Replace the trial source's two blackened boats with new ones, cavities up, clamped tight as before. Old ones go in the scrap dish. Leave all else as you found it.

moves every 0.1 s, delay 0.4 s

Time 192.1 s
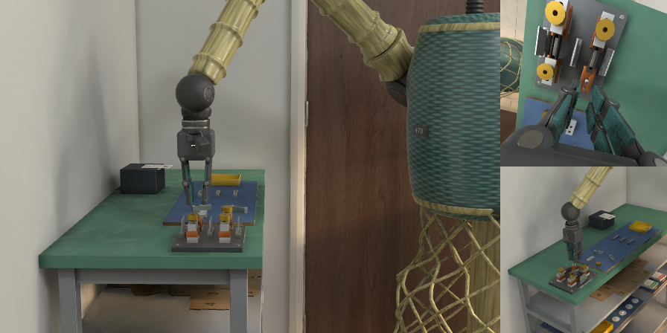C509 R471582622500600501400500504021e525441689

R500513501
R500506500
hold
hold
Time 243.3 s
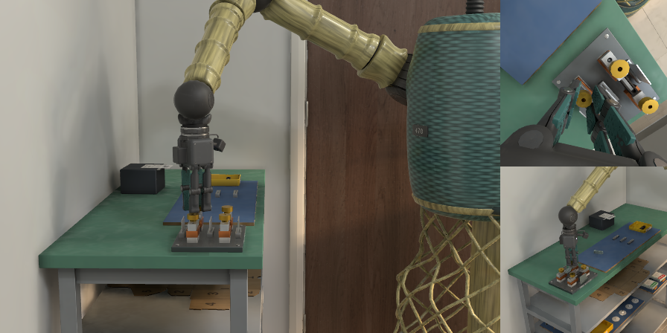C509 R471586622500600500528499404022e506457713

R501500500501559501500e522482469
R501500500502559501500
R501500500501558500500e525486466
R500500500501558500500
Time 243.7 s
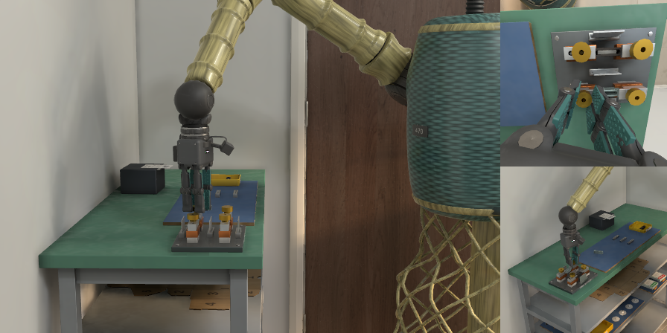C509 R470586622501600499445500417022e514449702

R500500500501558500500e525491466
R500500500501559500500
R500500500501548500500e522495471
R500500500501524501500
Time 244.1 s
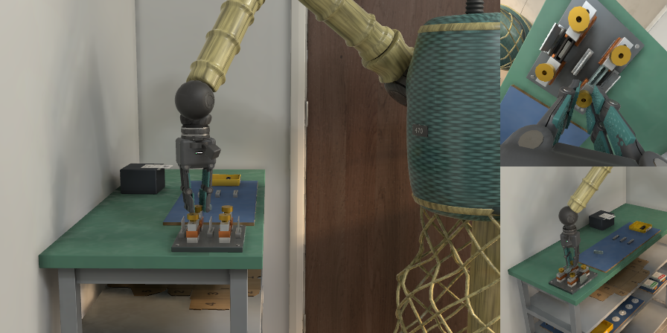C509 R470586622500600499401500489021e524443688

hold
hold
R500500500500500500512
hold
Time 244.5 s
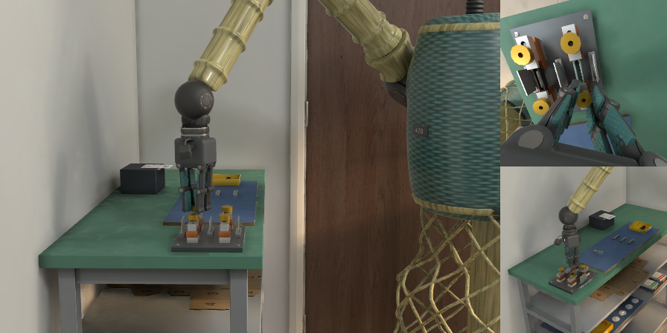C509 R470586622500600499420501560021e532440677

hold
hold
hold
hold
R501499500500497500500
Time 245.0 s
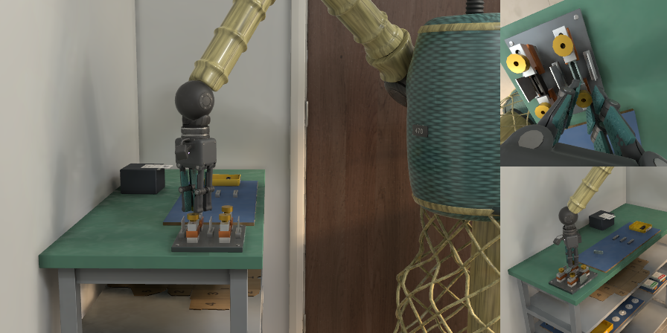C509 R470586622500600500421500561021e532440677

R501499500500478500500e490502513
R500500500500456500500
R499500501500444500500e474508533
R499500500500442500500
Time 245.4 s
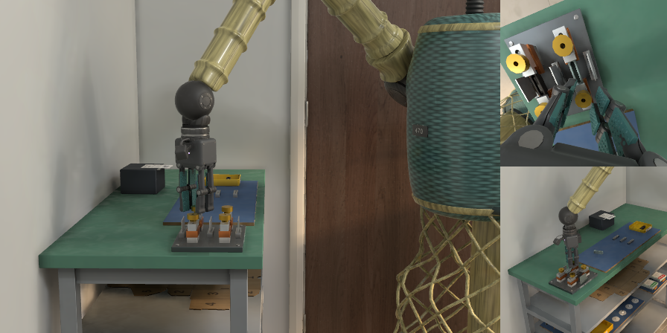C509 R470586622500600500421500561034e532440677

R500500500500442500500e474512534
R501500499500442499500
R500500500499441499500
R500500500499441499500e477518532
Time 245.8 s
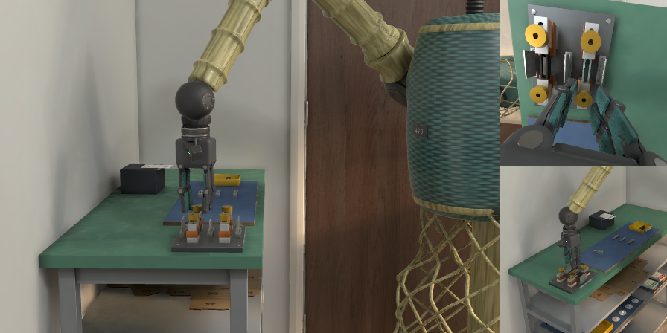C509 R470586622500600500400500500034e523443689

R501500500500442500500e477520531
R501500500500442500500
R500500500500441500500e481521526
R500500500499441500500
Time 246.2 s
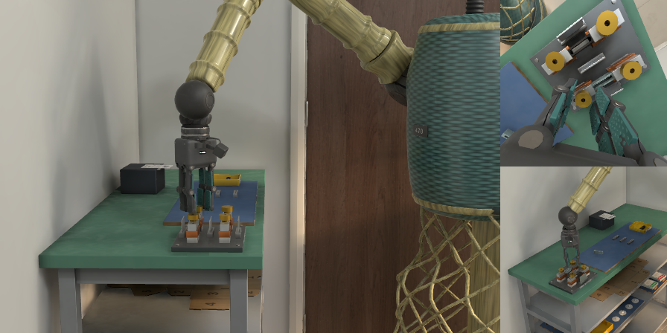C509 R470586622500600500436500423034e513450703

R500501500499443499500e484523522
R500500499500444499500e485523520
R501500499500444500500
R501500500500444500500e489519516
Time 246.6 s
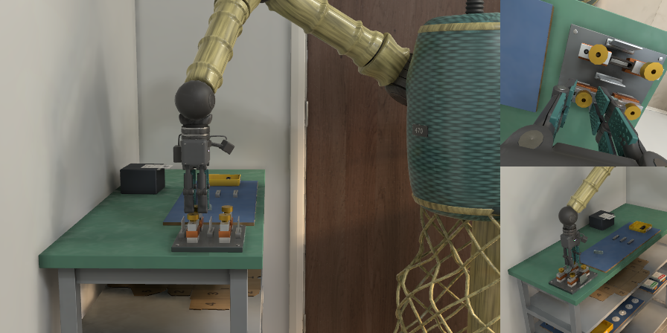C509 R471586622500600500517500402034e505459714

R501500500500445500500
R500500500500447500500e490520514
R500500499500447500500
R500501500500447499500e492519511
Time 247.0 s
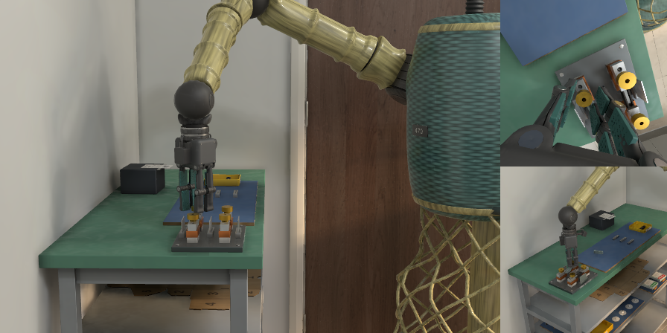C509 R471586622500600500585500448034e499467722

R501500500500446499500
R500500500499447500500e493518510
R501499499499447500500
R501500500500447500500e495515508
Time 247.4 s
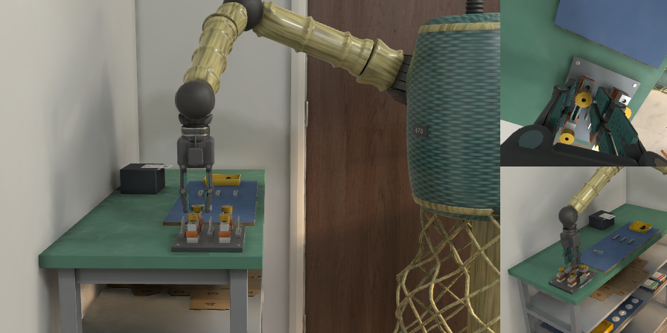C509 R470586622500600500597500524034e496475727

R500500500500447500500
R500501500500447499500e495515506
R500499499500447499500
R501500500500447500500e496514506
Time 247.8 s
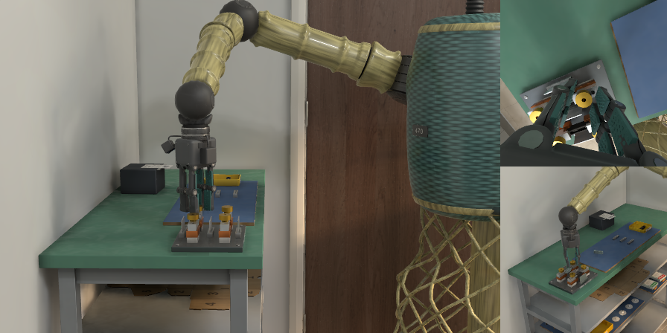C509 R471585622500600500551500586034e493482731

R501500499499446500500
R500501500500447500500e497512505
R500500500500447500500
R500500500500455500485e498509505
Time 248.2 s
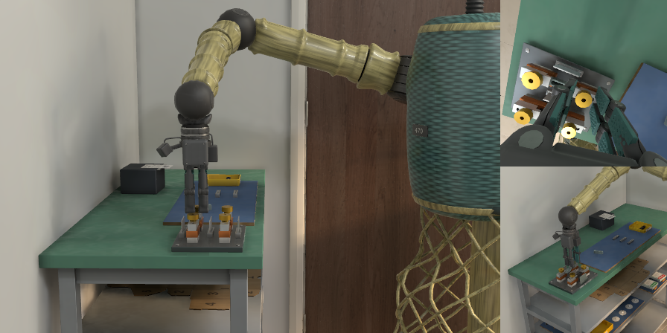C509 R471586622500600500474500597034e492488733

R501499500500475500500
hold
hold
hold
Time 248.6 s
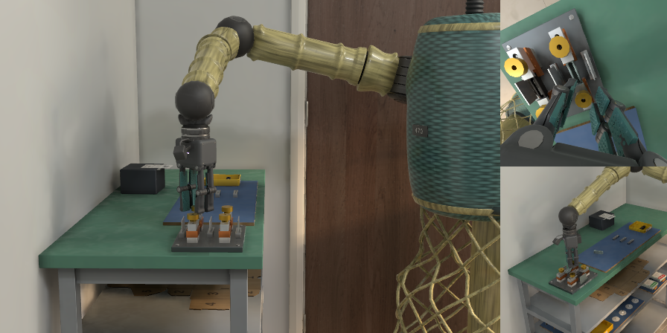C509 R470586622500600500414500551033e491492735

R500500500500500499495
hold
hold
R500500500500521500500
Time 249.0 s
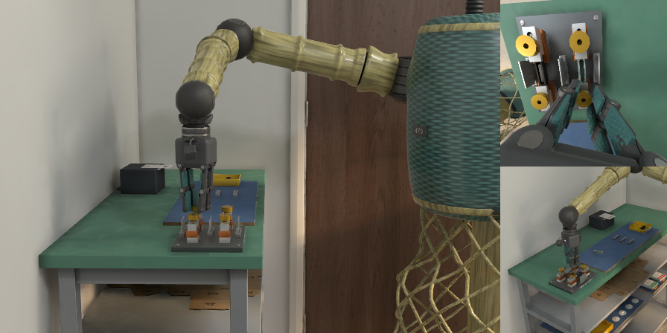C509 R471586622499600500408499538023e490492735

R500500500500543500500e502492497
R500500500500551501500
R501500500501552501500e502491496
R501500500501552500500
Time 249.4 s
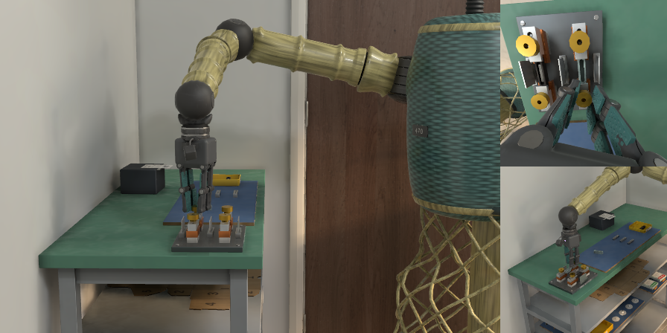C509 R471586622500600500413500549022e491492735

R500500500500551500500
R500500500500551500500e504487494
R500500500501553500500e504489494
R500500500501554500500e504488493
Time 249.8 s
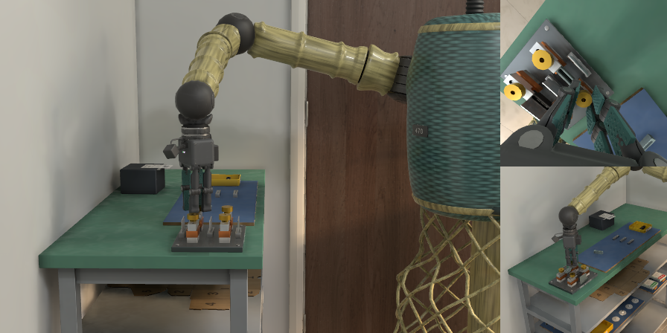C509 R471586622500600500471500596022e492487734

R500500500501554501500
R500500500501554501500e505485491
R500500500501554500500
R500500500501554500500e506485490
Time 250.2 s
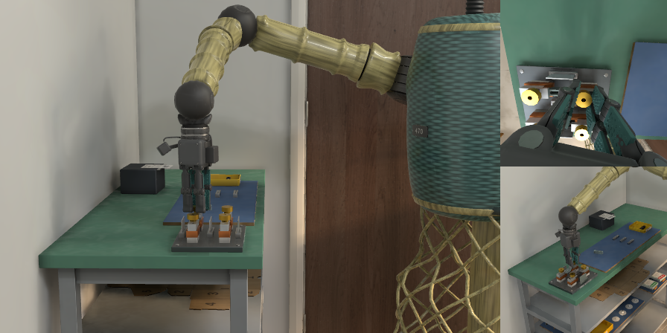C509 R471586622501600500547500588022e493482731

R500500500501554500500
R500500500501554500500e508482488
R500500500501554500500e509482488
R500500500501555501500e510481486
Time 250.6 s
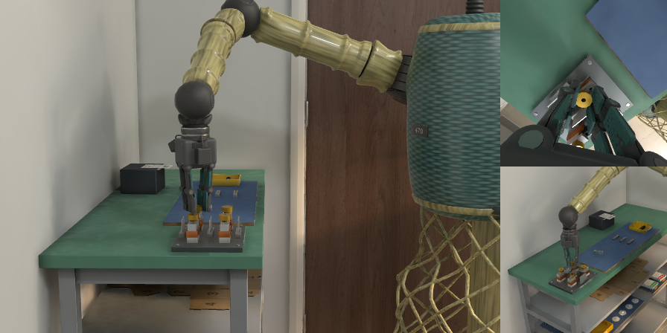C509 R471586622500600500596500528022e496475728

R500500500501557501500
R500500500501557500500e512479482
R500500500501557500500e513480482
R500500500501558501500
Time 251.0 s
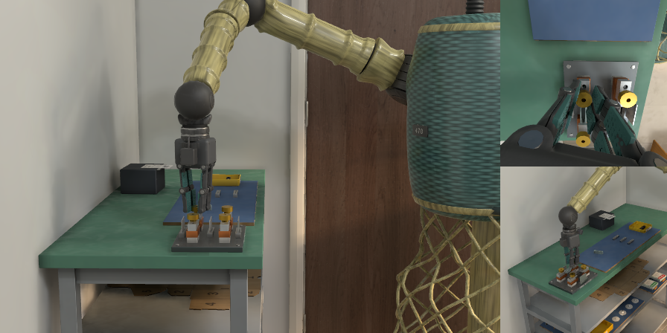C509 R471586622500600500586500450022e499468722

R500500500501555501492e516479478
R500500500501543501500
R500500500501530500500
R500500500501524500500e508491489
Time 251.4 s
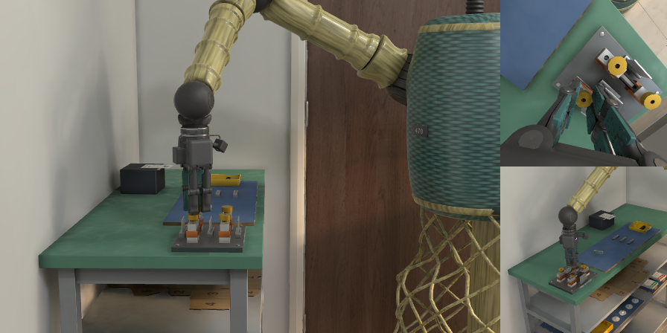C509 R471586622501600500519499402022e505459714

R500500500501523500500
R500500500501523500500
R500500500501523501500e509492488
R500500500501523501500
